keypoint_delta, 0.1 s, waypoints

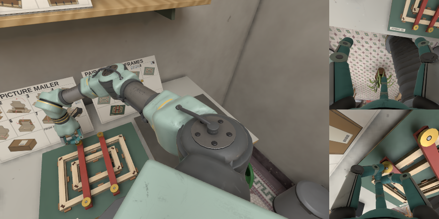R -408 612 413, -1 100 0, 71 0 -71, 13, tips 0 -9 141, -18 9 126, -10 -11 137. L -414 341 13, 0 100 0, 42 0 91, 142, tips 0 82 147, 71 -41 147, -71 -41 147. Base. Head -65 44. Camera 685, 0 70 71, 100 -1 0

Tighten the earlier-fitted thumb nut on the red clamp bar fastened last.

R504502499499501502505500496t500519489i506484503m526502486 L502499500500501501500501501 B500500500 E503501
